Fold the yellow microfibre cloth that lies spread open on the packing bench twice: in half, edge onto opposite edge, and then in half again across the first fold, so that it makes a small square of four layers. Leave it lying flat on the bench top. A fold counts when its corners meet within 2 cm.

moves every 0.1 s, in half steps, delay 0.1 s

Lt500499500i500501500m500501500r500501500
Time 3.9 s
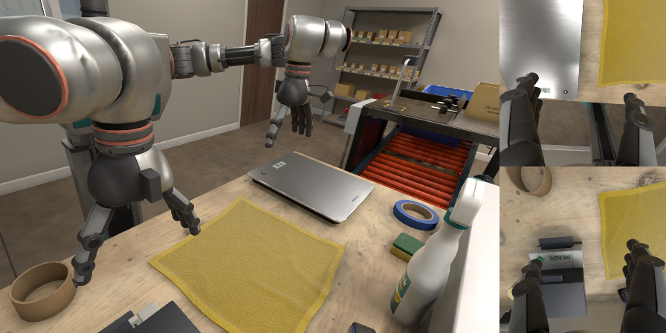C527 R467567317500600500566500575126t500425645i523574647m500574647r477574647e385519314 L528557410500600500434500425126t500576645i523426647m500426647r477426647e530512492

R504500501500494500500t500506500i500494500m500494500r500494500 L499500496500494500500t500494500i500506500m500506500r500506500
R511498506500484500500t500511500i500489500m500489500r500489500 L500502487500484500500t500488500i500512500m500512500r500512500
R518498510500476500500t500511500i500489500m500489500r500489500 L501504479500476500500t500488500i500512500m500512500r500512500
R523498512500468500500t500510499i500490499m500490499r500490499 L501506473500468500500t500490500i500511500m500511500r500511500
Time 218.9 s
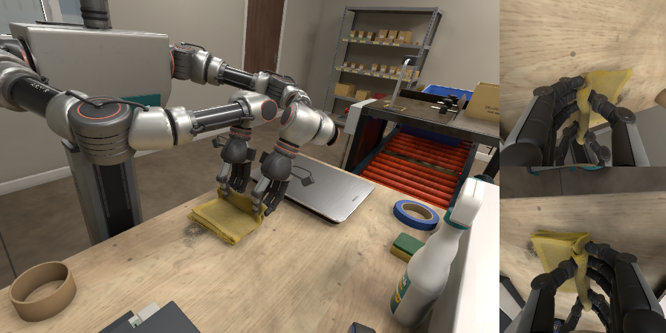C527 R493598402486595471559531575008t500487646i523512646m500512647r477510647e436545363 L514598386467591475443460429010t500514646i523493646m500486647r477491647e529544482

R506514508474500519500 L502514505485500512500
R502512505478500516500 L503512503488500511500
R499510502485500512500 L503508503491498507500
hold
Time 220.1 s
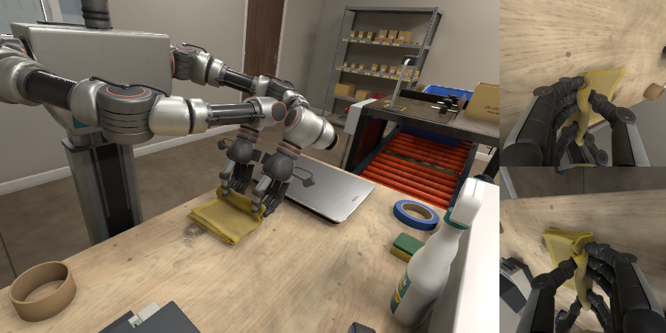C527 R492597400476588458554548569008t500487646i523512646m500512647r477509646e441540375 L512597384463587469446452431010t500514646i523493646m500486647r477491647e529548486

R463440453520500486500e459430397 L464440452520500486500e491438416
R460442450522502484500 L460442450520500484500
R459444448522502484500 L459442448520500484500
R456448444522500484500e427428405 L456448444520500484500
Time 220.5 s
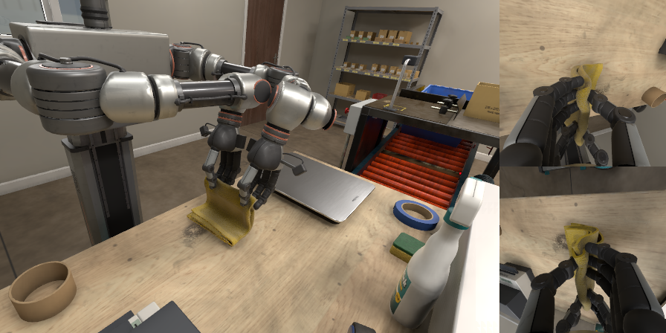C527 R484584390488595472559529575009t500487646i523512646m500513648r477510646e432528352 L504584374473595482441469425010t500514646i523493646m500486647r477491647e527535470

R455452440522500484500 L455454440520500484500
R451456439522502486500 L451456439520500484500
R450464436522500486500 L449462438520500484500
R450470436522500484500 L450470436520500484500
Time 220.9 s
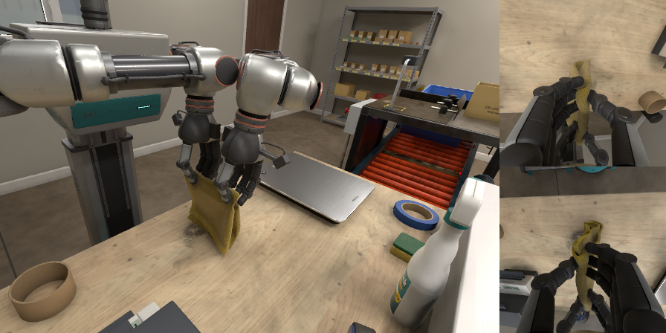C527 R474574378500599488562509578009t500487646i523512646m500513648r477510647e414518332 L494574361485599497439488422010t500513646i523493646m500486648r477491647e516524448

R453476439520502486500 L453476439518500485500
R458482445517500489500 L458482445515500486500
R464488456511500493500 L464488456510500491500
R473492463506500496500 L471492462504500495500
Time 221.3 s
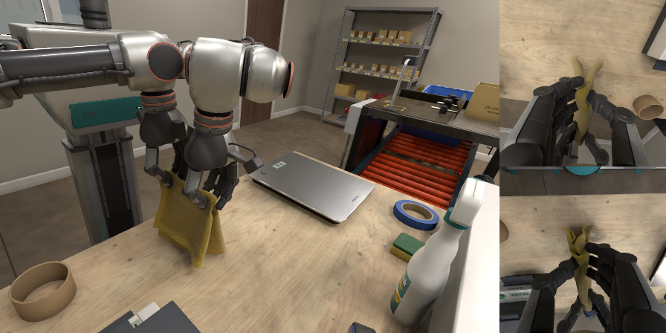C527 R464569365511599502562492578008t500487646i523512646m500513648r477510647e393521317 L484569349495599510438505422010t500513645i523493646m500486648r477491647e497518427

R480496472503500499500 L480496472
R484498480 L486498480501500498500
L491498489
hold
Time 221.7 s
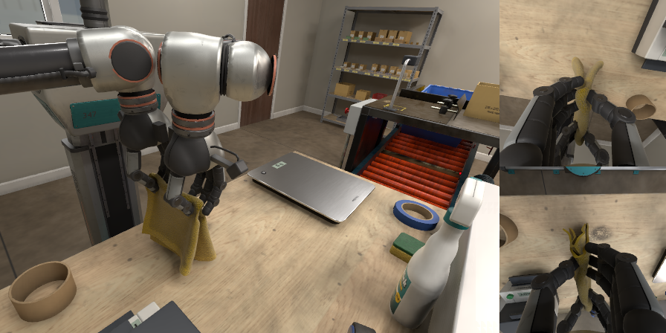C527 R459568359512599504562490578008t500487646i523512646m500513648r477510647e383522313 L480568343497599512438507422010t500513645i523493646m500486648r477491647e486517419

R500500500
hold
hold
hold
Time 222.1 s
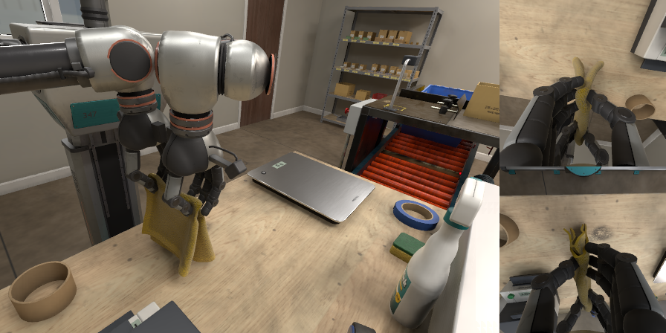C527 R459568359512599504562490578008t500487646i523512646m500513648r477510647e383522313 L480568343497599512438507422010t500513645i523493646m500486648r477491647e485517419

hold
hold
hold
Re504510501
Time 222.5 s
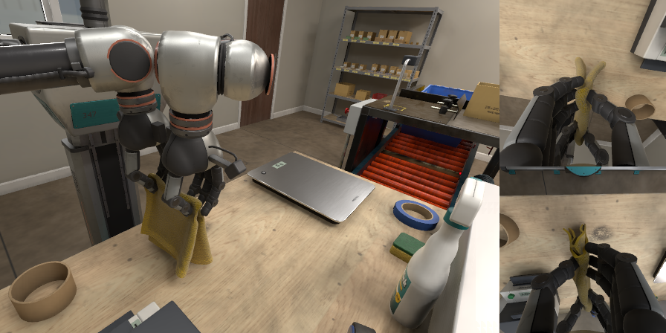C527 R459568359512599504562490578008t500487646i523512646m500513648r477510647e383522313 L480568343497599512438507422010t500513645i523493646m500486648r477491647e485517419

Re503528499
R500500500e506538500 L500500500
R511506512e518526504 L511506512
R522516527e530514510 L522514527
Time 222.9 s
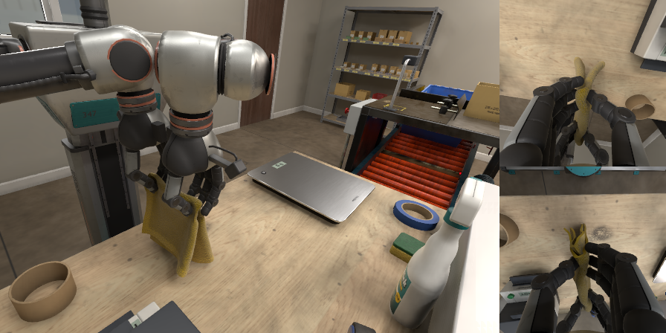C527 R459568360512599504562490578008t500488646i523512646m500513648r477510647e384527313 L480568343497599512438507422010t500513645i523493646m500486648r477491647e486517419

R527520537506500496500 L531518538502500501500
R529522538512500489500 L532518541
R523520531520500484500 L527514533503500499500
R516518522526500479500 L519512526506500496500
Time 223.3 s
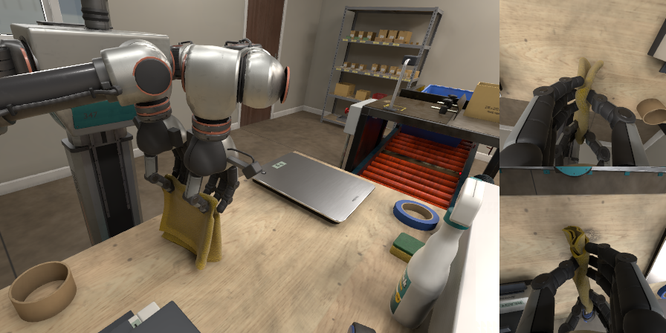C527 R466573367517598510561482577008t500488646i523512646m500513648r477510647e389531315 L487572351497599512438508422010t500513645i523493646m500486648r477491647e495518426

R513516517529500476500 L516510522508500496500
R513516517529500476500 L518510521506500496500
R516516520529500476500 L519510524506500496500
R516516522529500476500 L521510524506500496500
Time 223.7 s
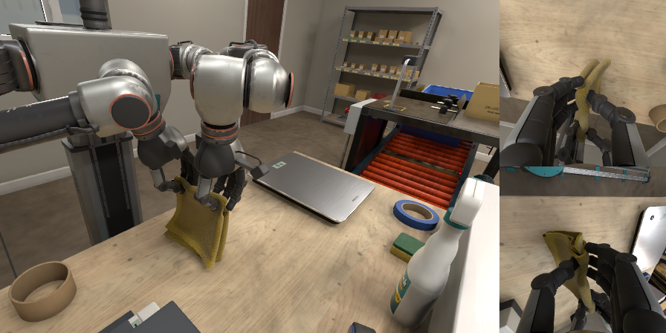C527 R469576372532590530556456571008t500488646i523512646m500513648r477510647e382542314 L490575356500599517439513422010t500513645i523493646m500486648r477491647e500519429

R514516520529500476500 L519510524506500496500
R514516520529500476500 L517512523506500496500
R516516520529500478500 L517512523506500496500
R517518523529500478500 L519512524505500498500
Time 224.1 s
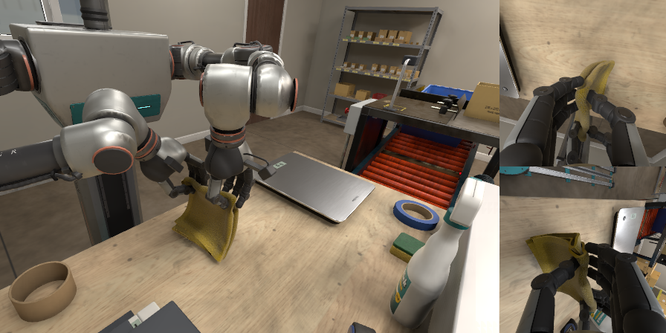C527 R473579377547575548546434559008t500488646i523512646m500513648r477511647e374554314 L495577362504598520439518423010t500513645i523493646m500486648r477491647e503519432

R528522535520500484500 L529518538
R540526550 L541526552503500499500
R547528561 L549532559
R546530563 L547536559t500497499
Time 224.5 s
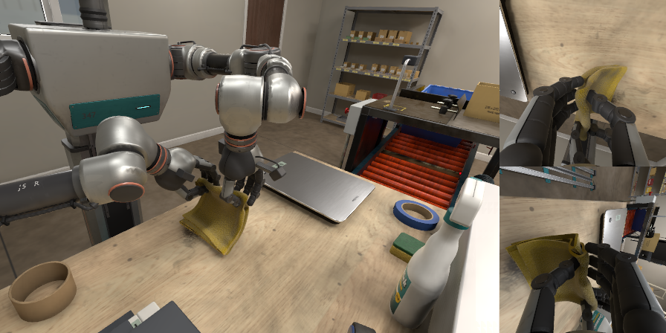C527 R480584386553564556540424551008t500488646i523512646m500513648r477511647e375564318 L502582371505597523439521423010t500513645i523493646m500486648r477491647e509520439

R535526546492502506500 L536530544496500505500
R520516528482500515500 L521520526491500507500
R512508519476500519500 L512512515486500510500
R509508516471500522500 L509510511485500512500e525508545
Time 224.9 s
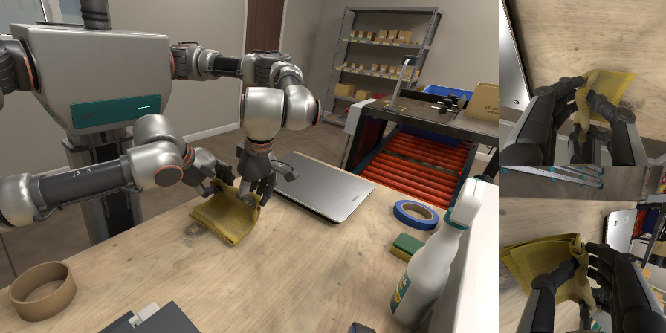C527 R487589395548572550545431557008t500488646i523512646m500513648r477511647e388563322 L509588379501598518438515423010t500513645i523493646m500486648r477491647e518524450

R511508512471500522500 L511510512485498512500r500503499
R509506511471500522500 L509510511485498512500
R509508511471500524500 L507512509485500512500
R509508511471500524500 L508510507485500512500
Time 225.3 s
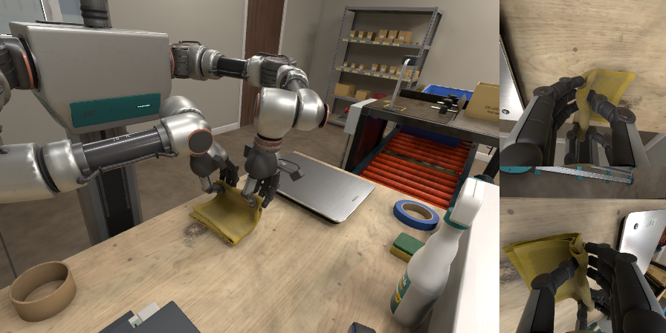C527 R489591397534588533555453569008t500487646i523512646m500513648r477510647e402552326 L510590382492599507438500421010t500513645i523493646m500486648r477491647e523527459

R509508511471500524500 L507512509483500513500r500502499
R509508511469500521500 L507510509483500513500
R509510511469500521500 L507512511485500512500
R507510511471500522500 L507512509485500512500
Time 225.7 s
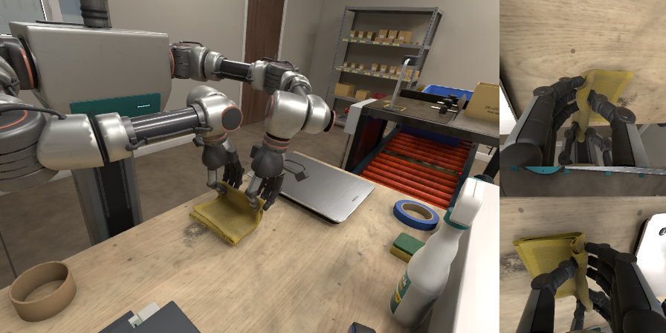C527 R491593399518598512560480577008t500487646i523512646m500513647r477510647e417543335 L512593383483598495439485422010t500514646i523493646m500486647r477492647e527531468

R507510511471502522500 L506514506485500512500
R507512511471502524500e555464568 L506514506483500511500
R507514511471500524500e550468570 L506514508483500513500
R507512509471500522500e543478570 L506514508485500514500
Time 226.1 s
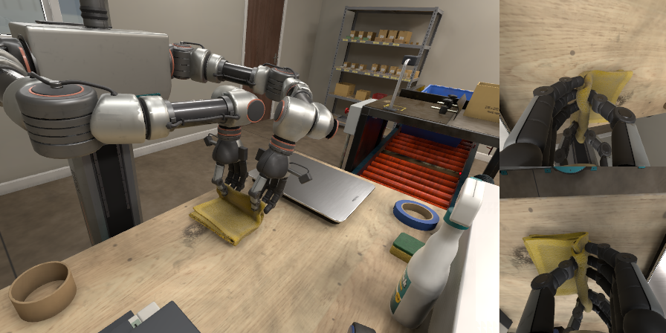C527 R492596401501599490562508578008t500487646i523512646m500512647r477510647e429536349 L513596385474595484441471425010t500514646i523493646m500486647r477492647e529537476

R507512509471500522500 L504514506485500512500
R506514508471500522500 L504514506485500512500
R506514508472500520500 L505514504485500512500
R506516508474498521500 L504516506485500512500
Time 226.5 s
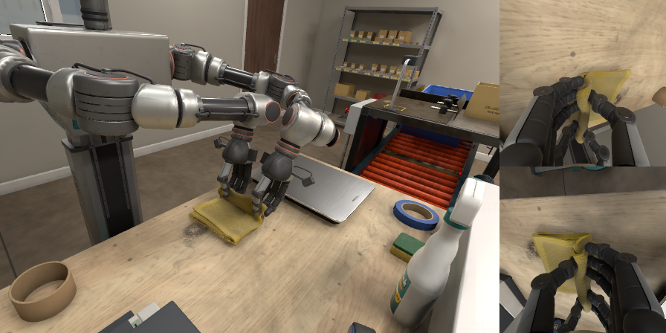C527 R493599402484594469559534573008t500487646i523512646m500512647r477510646e438532365 L514598386465590473444457429010t500514646i523493646m500486647r477492647e529543484

R504512506477498517500e520514570 L505512504486498510500
R501510504481498512500e508558549 L503510503489498507500
R497508501489500507500e498564523 L502508501494500504500
Re498530506 L500504500m500503499
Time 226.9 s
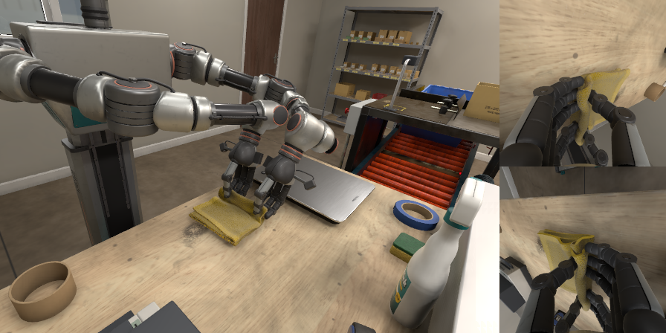C527 R493601403473585455553552567008t500487646i523512646m500512647r477509646e443538380 L514601387460585465447448433010t500514646i523493646m500486647r477492647e529548489

hold
hold
R500500500 Lt500496498
hold
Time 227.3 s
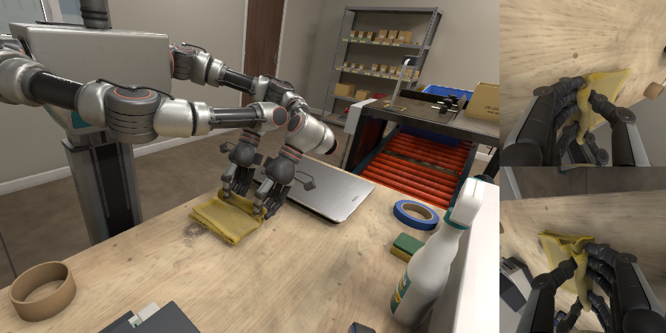C527 R493601403473585454553553567008t500487646i523512646m500512647r477509646e442542381 L514601387459584465447447433009t500514646i523493646m500487647r477492647e529549489

Lt500495498
R501502503 L502500501m500503499r500502499
R506502506503500497500e501512504 L504502506t500493498i500501499m500504499r500503499
R509502510506500496500e499510502 L506502508
R507502509508502494500e501498496 L507502509
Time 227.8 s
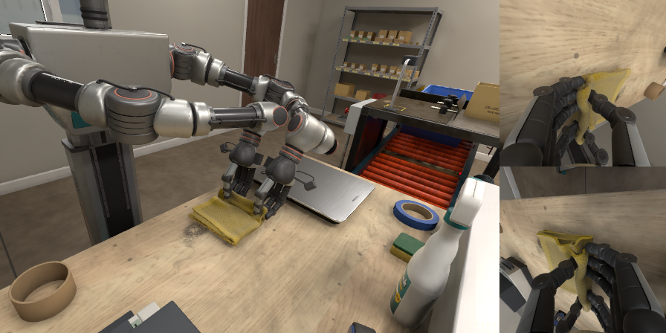C527 R494601403474586455553551567008t500487646i523512646m500512647r477509646e442543381 L515601387459585465447447433009t500514646i523493646m500487647r477492646e529549490

R504502506
R501502503503500499500 L502502501t500495498
Lt500496498m500503499r500502500
Li500500501
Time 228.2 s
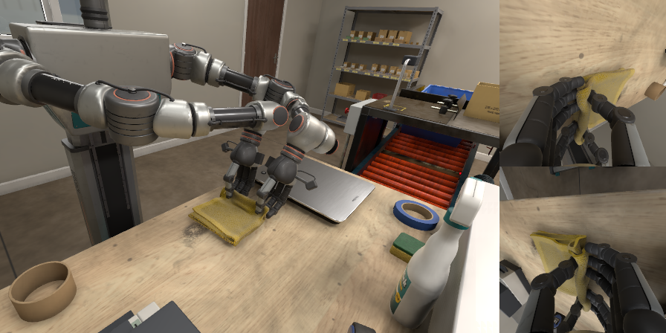C527 R495602405476588459555547569008t500487646i523512646m500513647r477509646e442542380 L516602388459584465447447433009t500513646i523493646m500487647r477492646e529549491

R500500500
Rt500501499i500503501m500499500r500502501 Lt500499499i500496501m500500499r500498500
Rt500490499i500512501m500509500r500513501 Lt500510500i500486501m500490500r500487501
Rt500479499i500520500m500519499r500523500 Lt500520500i500481500m500481500r500482500
Rt500478499i500520500m500521499r500523500 Lt500522500i500477500m500480500r500478500
Rt500481499 Lt500517499i500482499r500481499
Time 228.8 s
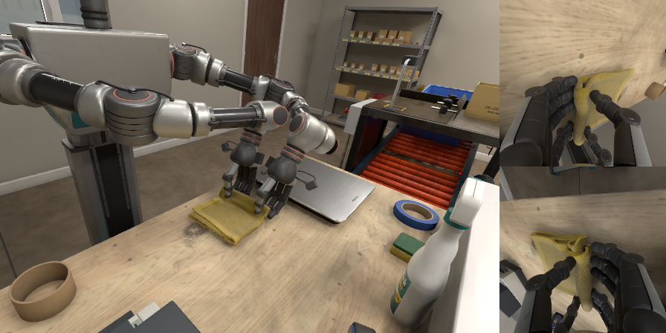C527 R495602405476588459555547569030t500476646i523525647m500523647r477523647e442542380 L516602388459584465447447433031t500524646i523480647m500475647r477480647e529549491

Rt500490499
hold
Li500497500
Ri500502500 Li500497501
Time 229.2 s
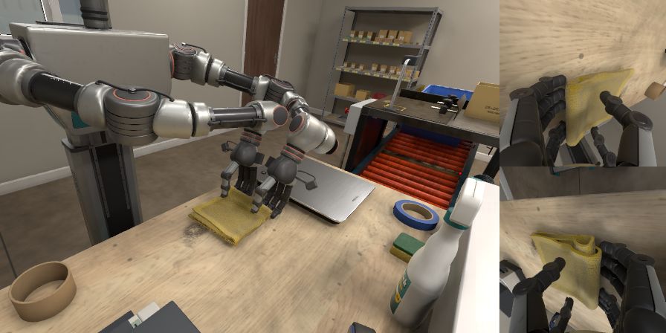C527 R495602405476588459555547569055t500463645i523534647m500535647r477535647e442542380 L516602388459584465447447433054t500537645i523466646m500465647r477464647e529549491

hold
Ri500503500 Li500497501
hold
Ri500503500 Li500496500
Ri500503500
Li500495500
Ri500503500
R501494503503500497500 L501494503503500499500
R504482506506500494500 L504486506508500494500i500495501
R507468509510500491500i500500499e498472480 L506472506514500490500i500498501
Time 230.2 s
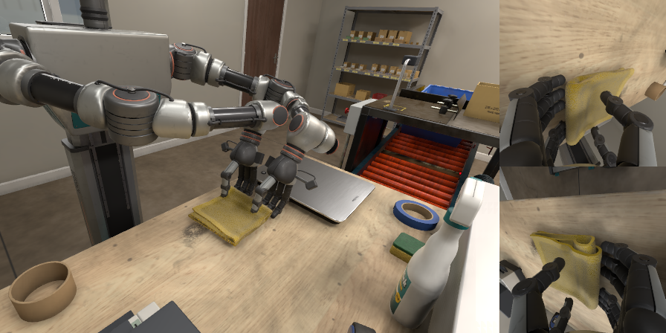C527 R495601405477589460555546569055t500463645i523537647m500535647r477535647e442542380 L516601389460585466447448433055t500537645i523464646m500465647r477464647e529549491

R509456510515500488500i500498500e497458472 L507460509520500486500i500502500
R509444511520500486500e495454465 L507452511524500481500
R506436508522500484500e487454451 L506446508527500478500
R495430496522500484500e481448438 L505436504526500479500
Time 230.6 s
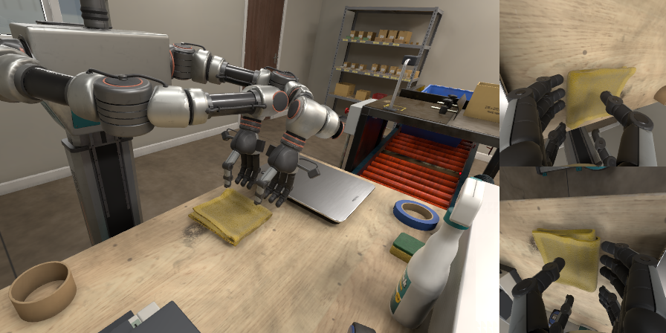C527 R497592408485594469559534574055t500463645i523536646m500535647r477535647e441534374 L518593391469593478442463427055t500537645i523463647m500465647r477464647e530539487

R481426481520500486500 L504428501525500483500i500501500
R464428464518500485500e459454412 L514426503522502484500
R451438453517500487500e447460403 L527428507517502487500
R447448452516500491500e442472410 L534438512515500488500
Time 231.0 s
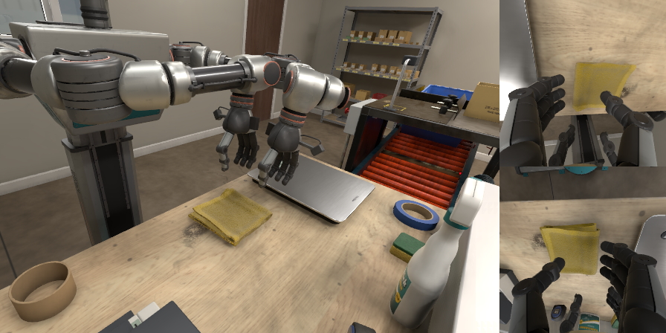C527 R494576404497599484561515578055t500463645i523535647m500535647r477535647e435524357 L520578392483598495439485422055t500537645i523464647m500465647r477464647e530526478

R452460456513500494500e449490427 L535452514514500490500
R462472464510500495500e458498445 L533466514511500493500
R472480471508502496500 L526474509506500494500
R484490484 L517486506506500496500
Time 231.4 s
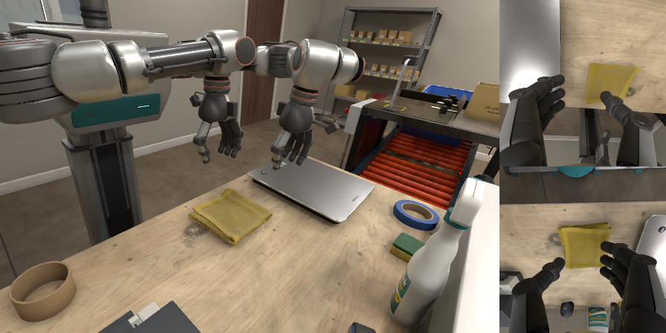C527 R483567395504600494562502579055t500463645i523535647m500535647r477535647e423520341 L528567395490599504438497422055t500537645i523464647m500465647r477464647e528518475

R494496494502500501500 L508494503503500499500
hold
R502500501500500500500
hold
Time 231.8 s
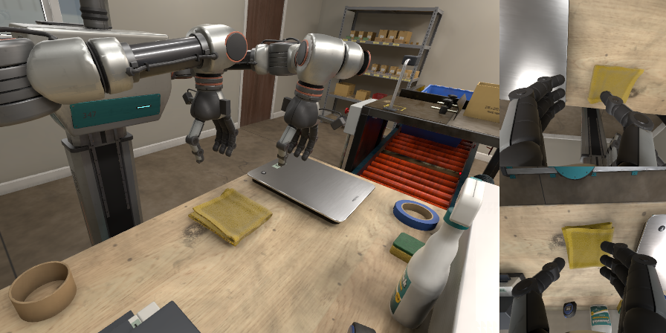C527 R481565393505600496562500578055t500463645i523535647m500535647r477535647e420520337 L530565396492599506438500421055t500537645i523464647m500465647r477464647e528516475

R496514499502500501500
R492534499504500499500
R490556499507500498500
R490572499511500499500
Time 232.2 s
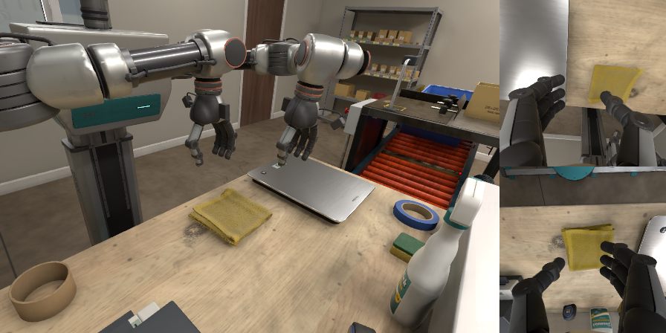C527 R480569393505600497562499578055t500463645i523535647m500535647r477535647e419523336 L530565396492599506438500421055t500537645i523464647m500465647r477464647e528516475

R488580498513500500500
R488582498511500499500
R492578499509500499500
R494568500
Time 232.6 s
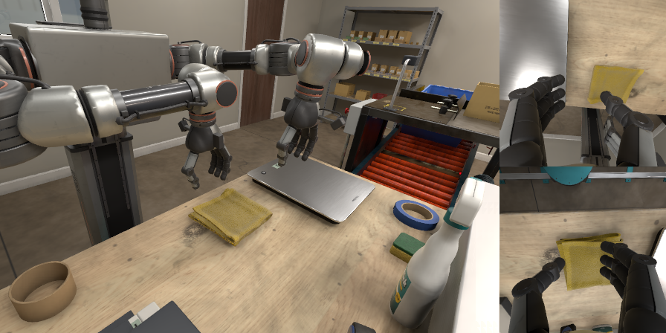C527 R478586393506600505562492578055t500463645i523535647m500535647r477535647e415535332 L530565396492599506438500421055t500537645i523464647m500465647r477464647e528516475

R496556501503500499500
R497546501
R500532500
R500520500
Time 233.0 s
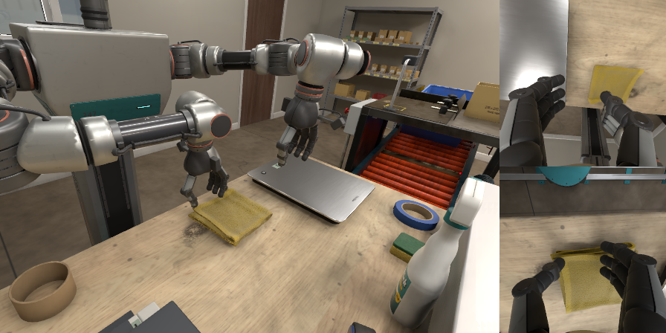C527 R477599393507599508562490578055t500463645i523535647m500535647r477535647e413543332 L530565396492599506438500421055t500537645i523464647m500465647r477464647e528516475

R500510500
hold
hold
R500498500
R500488500
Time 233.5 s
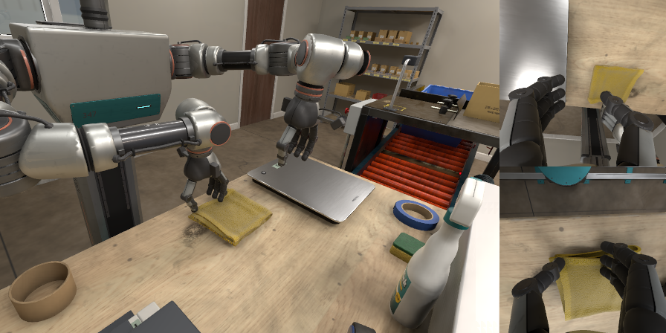C527 R477602393507599508562490578055t500463645i523535647m500535647r477535647e413544332 L530565396492599506438500421055t500537645i523464647m500465647r477464647e528516475

R498474499
R497456497
R496440494497500501500
R490426492493500502500
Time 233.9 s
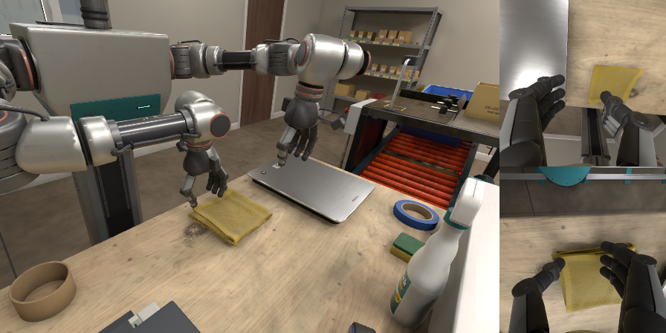C527 R477596393507599508562490578055t500463645i523535647m500535647r477535647e413541331 L530565396492599506438500421055t500537645i523464647m500465647r477464647e528516475

R483416488491500501500
R480414485491500501500
R476418483491500501500
R479430482491500501500
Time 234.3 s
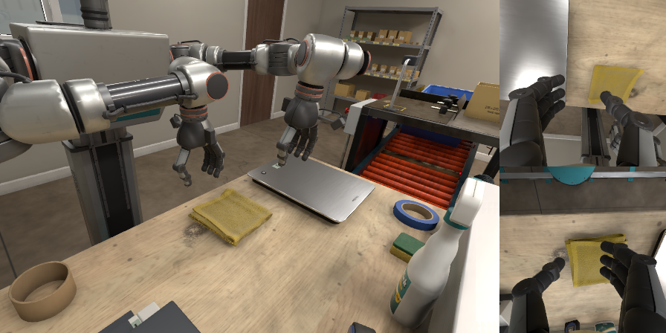C527 R473578390506600502562494578055t500463645i523535647m500535647r477535647e412530330 L530565396492599506438500421055t500537645i523464647m500465647r477464647e528516475

R480442485493500502500
R483458488493500502500
R489470490e492466497
R494484494497500501500e492470497
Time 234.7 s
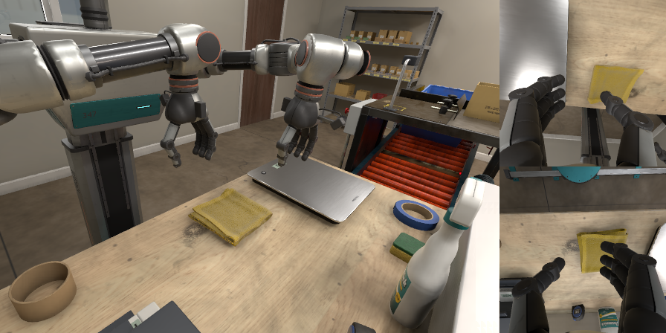C527 R469565387506600496562499578055t500463645i523535647m500535647r477535647e410521328 L530565396492599506438500421055t500537645i523464647m500465647r477464647e528516475

Re496486499
R500500500
hold
hold
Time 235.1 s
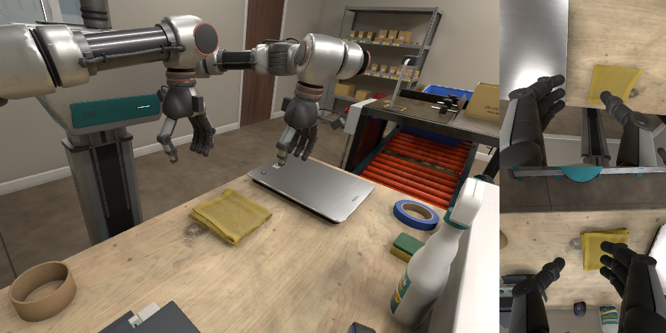C527 R468563386505600495562500578055t500463645i523535647m500535647r477535647e409517328 L530565396492599506438500421055t500537645i523464647m500465647r477464647e528516475

hold
hold
hold
hold
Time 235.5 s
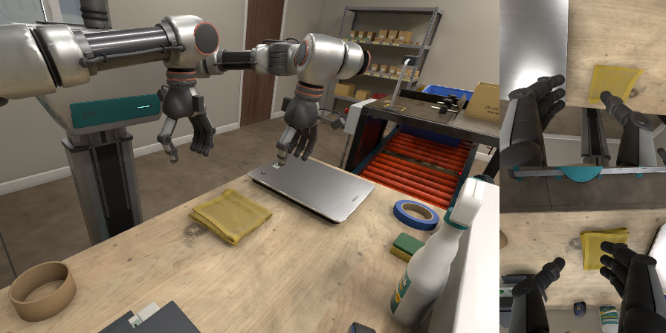C527 R468563386505600495562500578055t500463645i523535647m500535647r477535647e409517328 L530565396492599506438500421055t500537645i523464647m500465647r477464647e528516475

hold
hold
hold
hold
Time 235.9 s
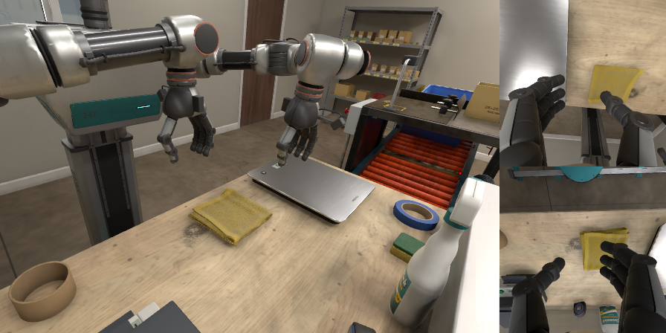C527 R468563386505600495562500578055t500463645i523535647m500535647r477535647e409517328 L530565396492599506438500421055t500537645i523464647m500465647r477464647e528516475

done
